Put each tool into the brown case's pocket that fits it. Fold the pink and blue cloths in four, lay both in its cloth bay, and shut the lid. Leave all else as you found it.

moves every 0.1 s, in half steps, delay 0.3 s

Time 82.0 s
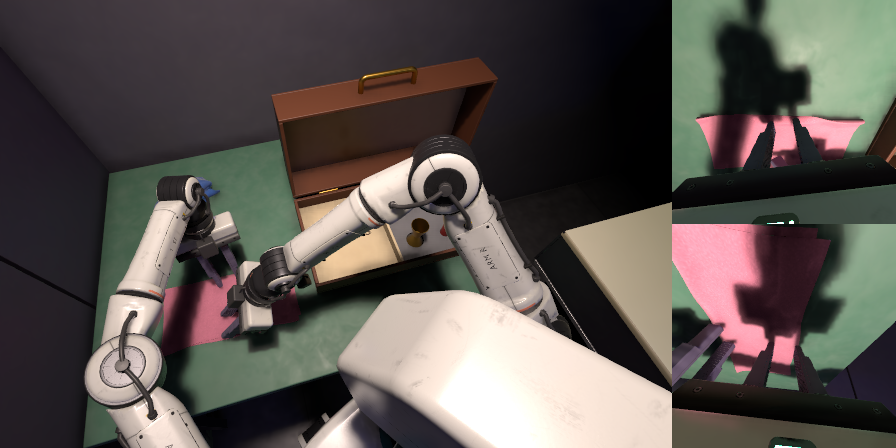C559 R433689297445583487522500402036e527587317 L430690324510597478590500544033e424624264

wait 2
R500502500 L501504498
R498504499 L501508498
R496506498502500501497 L501510498
R496506500500500500490 L501512498500500500490
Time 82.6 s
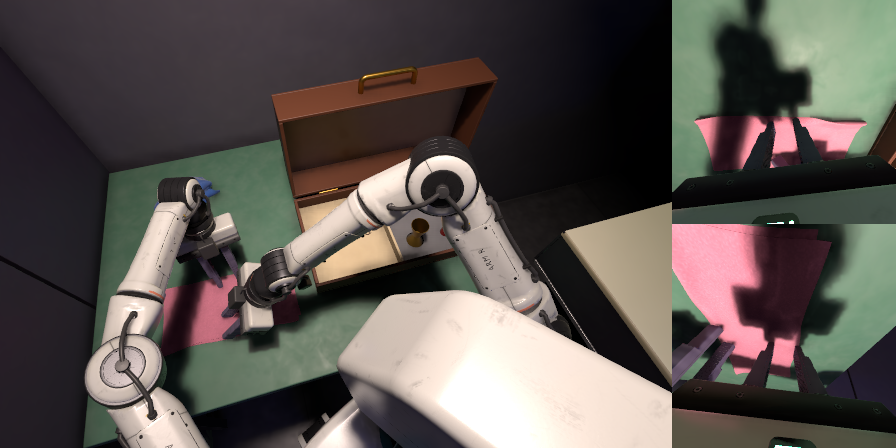C559 R433690297445583488522500402036e527587317 L430691324510597478590500544033e424624263

R496506500501500498490 L502512496
R497504501501500498490 L501512494498500499490
R497504501500500500490 L501510492
R496504500500500500490 L501510494498500499490
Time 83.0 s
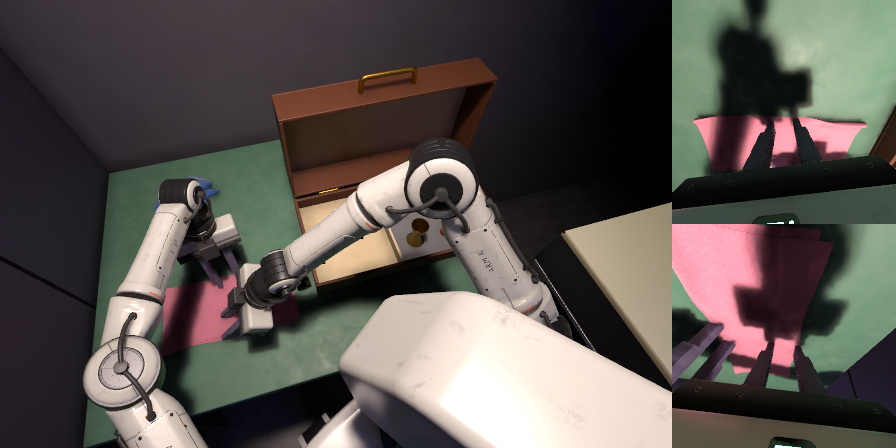C559 R432690297445582488522500402036e526587316 L430692324510597479590500544033e424624263

R496504500500500500490 L501510494498500499490
R496504500500500500492 L501510492499500497490
R496504500500500500492 L501510492499500497490
L500508496498500499493
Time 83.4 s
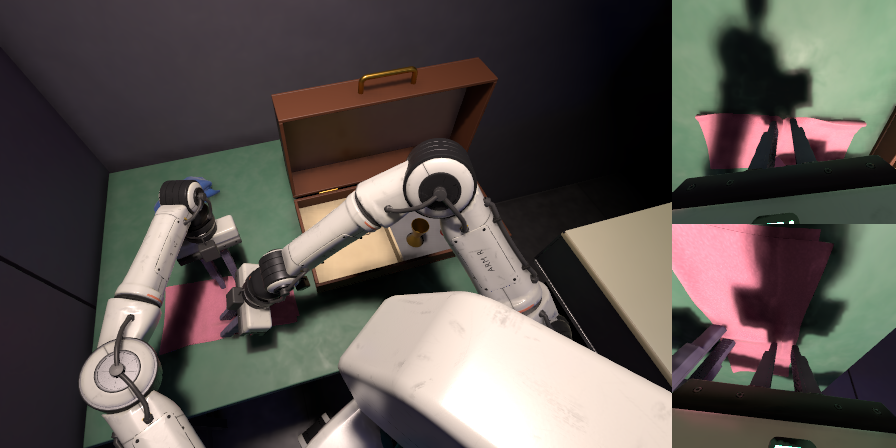C559 R432690297445582488522500402026e526587316 L430692323509597479590501544023e423624262

R499504497501500498495 L500508496498500499493
R499506497 L501510498
hold
R499506497
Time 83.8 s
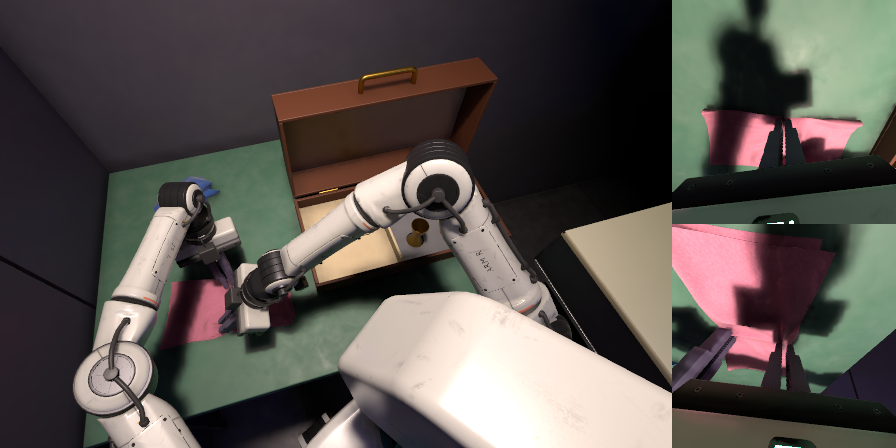C559 R431690297444582488522501402008e526588316 L430692322510597479590501544005e422624261

hold
hold
hold
R501498498496498498500
R502490501
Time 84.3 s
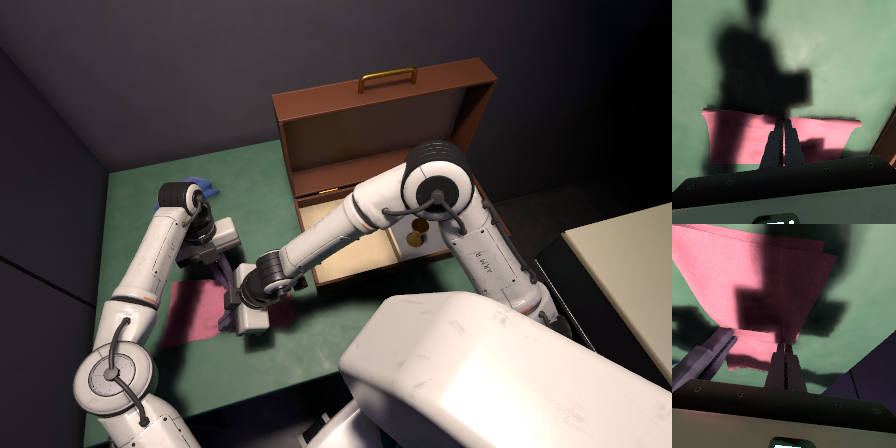C559 R431690297445582489522501402002e525587316 L430692322510597478590500544004e422624261

R501488507496498498500
R498488510
hold
R498498504
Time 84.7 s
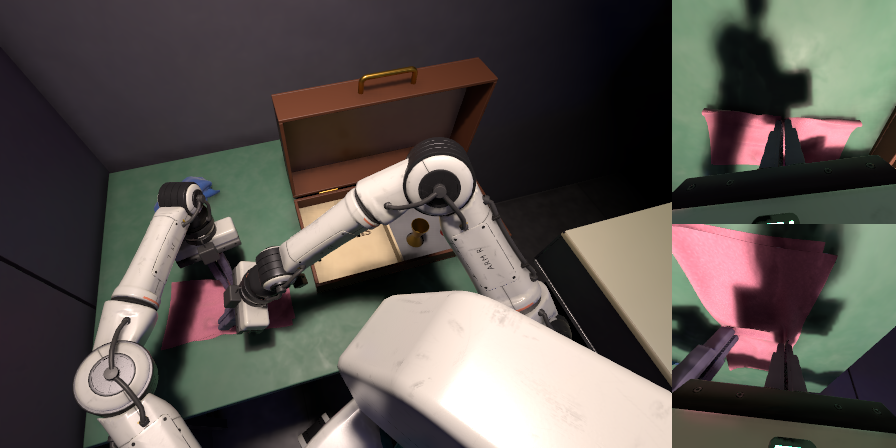C559 R431689297445583487523500403002e526588318 L430692322510597478590500544004e422624261

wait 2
R499504508
R499510513500500500510
R498510514500500500507
R497508512500500500518
